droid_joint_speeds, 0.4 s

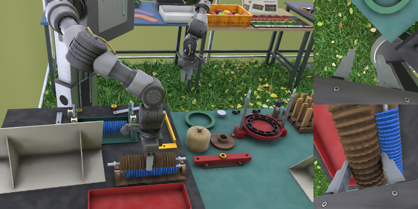R joints 91 38 -122 74 -59 9 88, 581 -396 149, 1 0 -100, -65 76 0, 54. L joints 84 45 -115 120 -66 -18 -36, 400 297 133, 0 0 -100, -31 -95 0, 40. Torso joints 872. Base. Camera 1001 -1168 957, -39 75 -54, 86 50 7

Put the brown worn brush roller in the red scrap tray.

[-0.10, 0.02, -0.06, -0.19, 0.14, -0.11, -0.16, 0.60, 0.00, 0.00, 0.00, 0.00, 0.00, 0.00, 0.00, 0.64, 0.000, 0.000, 0.000, 0.000]
